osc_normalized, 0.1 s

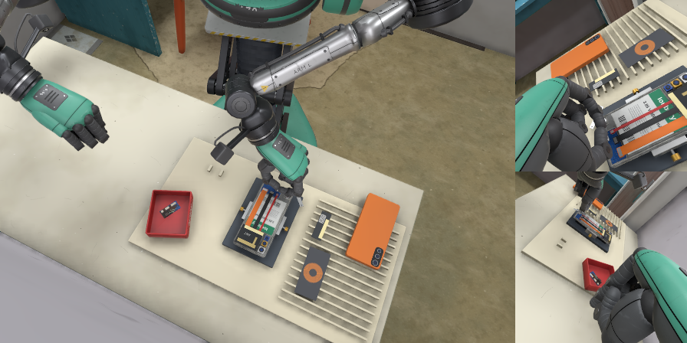R 536 -207 129, 5 19 -98, 27 94 20, 0, tips 21 44 80, 18 47 124, 6 44 74, -10 40 67, -23 39 60. L 546 137 48, 15 -4 -99, -25 -97 0, 0, tips 17 -39 106, 20 -52 108, 6 -44 64, -10 -42 57, -22 -41 52. Base. Camera 836 132 720, -43 -6 -90, -18 98 2

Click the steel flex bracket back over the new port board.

[0.000, 0.000, 0.000, 0.000, 0.000, 0.000, 1.00, 0.000, 0.000, 0.000, 0.000, 0.000, 0.000, 0.000, 0.000, 0.000, 0.000, 0.000, 0.000, 0.000, 0.000, 0.000, 0.002, -0.001, -0.002, -0.001, -0.002, -0.014, 1.00, 0.000, 0.000, 0.000, 0.000, 0.000, 0.000, 0.000, 0.000, 0.000, 0.001, -0.006, -0.003, 0.000, 0.000, 0.000, 0.000, 0.000, 0.000]
